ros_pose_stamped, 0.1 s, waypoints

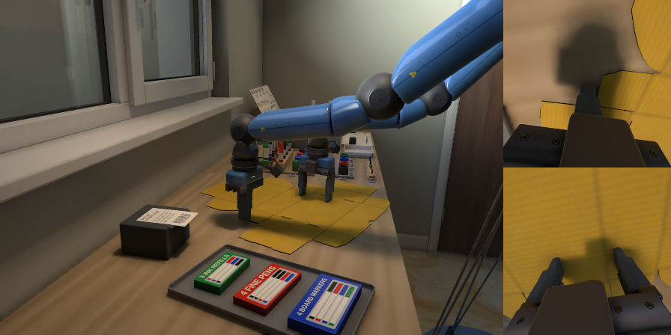R 561 42 15, 0 0 -100, 100 -8 0, 78. L 643 313 25, 0 0 -100, -8 -100 0, 0. Base. Camera 139 1096 414, 51 -82 -27, -85 -53 1
right_pose: {position: {x: 0.5611, y: 0.0422, z: 0.0148}, orientation: {x: -0.735, y: -0.678, z: -0.001, w: 0.000}}
right_gripper: {position: 0.0777}
left_pose: {position: {x: 0.6431, y: 0.3126, z: 0.0253}, orientation: {x: -0.999, y: 0.042, z: -0.002, w: 0.001}}
left_gripper: {position: 0.0000}
base: {forward: 0.0000, left: 0.0000, turn_left: 0.000}

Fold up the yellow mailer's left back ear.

right_pose: {position: {x: 0.5611, y: 0.0423, z: 0.0048}, orientation: {x: -0.735, y: -0.678, z: -0.001, w: 0.002}}
right_gripper: {position: 0.0780}
left_pose: {position: {x: 0.6446, y: 0.3064, z: 0.0073}, orientation: {x: -0.999, y: 0.043, z: -0.001, w: 0.000}}
base: {forward: -0.0002, left: 0.0000, turn_left: 0.000}
